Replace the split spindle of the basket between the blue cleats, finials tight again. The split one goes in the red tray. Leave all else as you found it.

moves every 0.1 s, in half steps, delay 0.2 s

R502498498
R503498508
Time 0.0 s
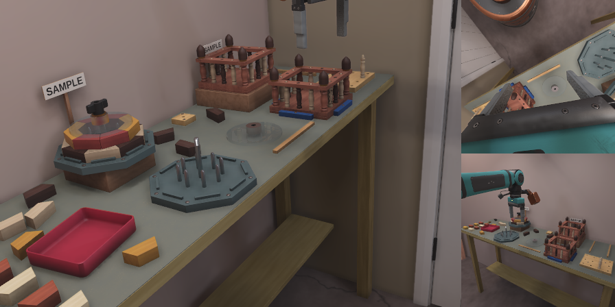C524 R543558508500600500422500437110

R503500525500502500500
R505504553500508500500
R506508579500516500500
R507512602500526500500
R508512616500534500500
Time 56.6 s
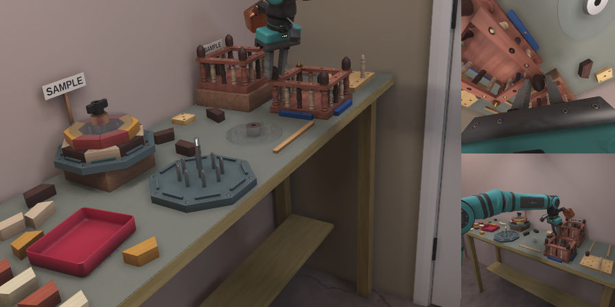C524 R521591573489597521411499455030

R504500500500628500500
R504496499500632500500
R502498498498634498500
R502498498498638498500
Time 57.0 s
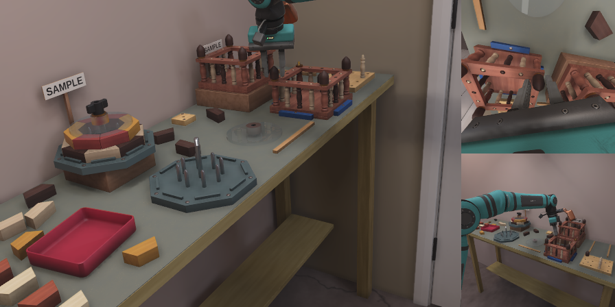C524 R521591573506597523404499527030

R502498498498622498500
R504498499500580498500
hold
hold
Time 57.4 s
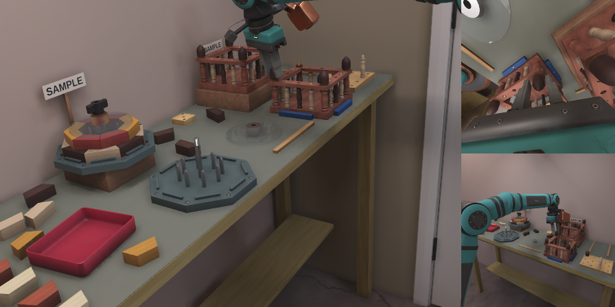C524 R521591573521597512453500588030

hold
hold
hold
R502498500500452502470
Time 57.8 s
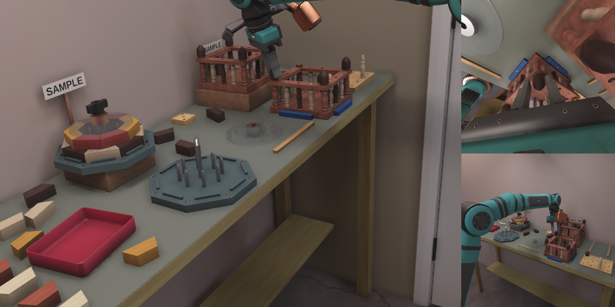C524 R522591573523597508467500595030

R500498500500406502500
R502496500500370500500
R502494498500364500500
R502494500502366500500
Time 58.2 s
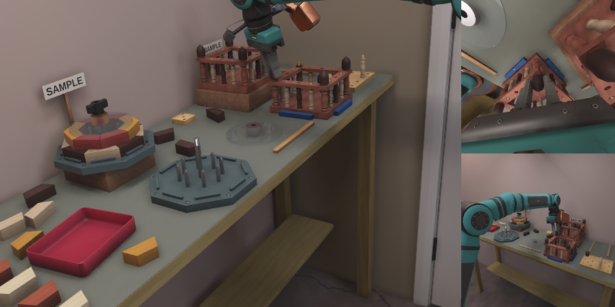C524 R521591573520597513447500585023

R502494500502368500500
R502496498502372500500
R502494498502376500500
R502494498502378500500
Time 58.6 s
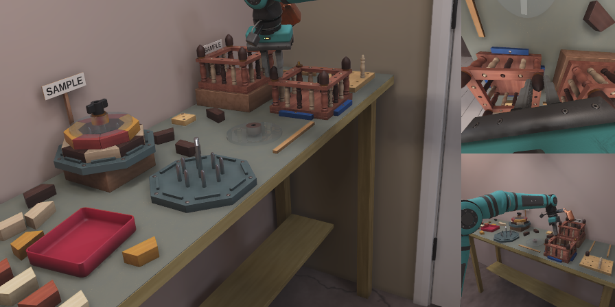C524 R521591573505597523402500520023

R502496498500380500500
R502496498500380500500
R502496498500382500500
R502494498500382502500
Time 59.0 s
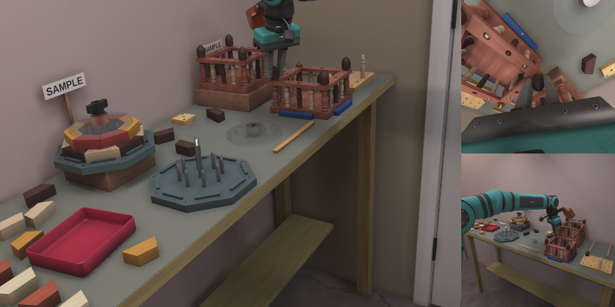C524 R521591573488597521414500448023

R504496499500382502500
R504494499500378502500
R504496499500374500500
R502496498500370500500
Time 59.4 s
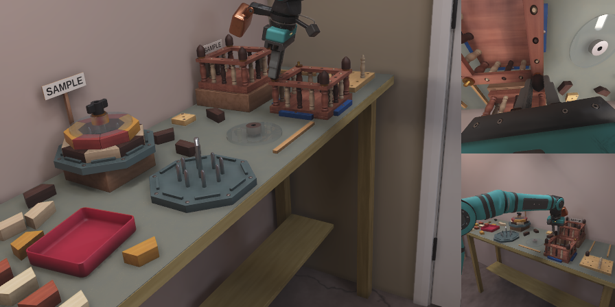C524 R521591573477597508469500405023

R504496499500368500500
R504496499500366500500
R504496499500362500500
R504496499498360498500
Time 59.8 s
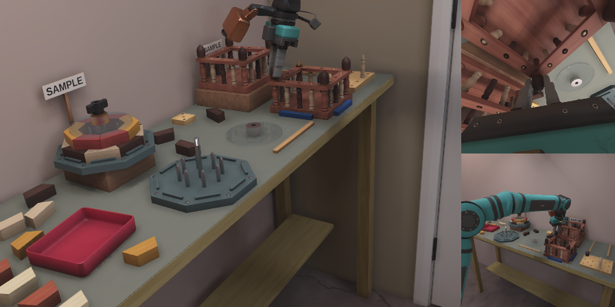C524 R521591573478597490544501410023

R504498499498358498500
R504498499498372498500
R504498499500416498500
R504496499500460498500
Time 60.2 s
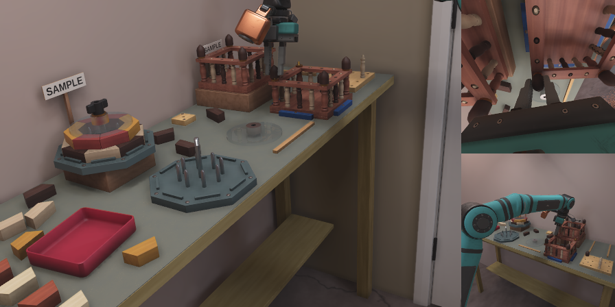C524 R521591573492597477596501473023

hold
hold
R502498500
R502498500500516500510
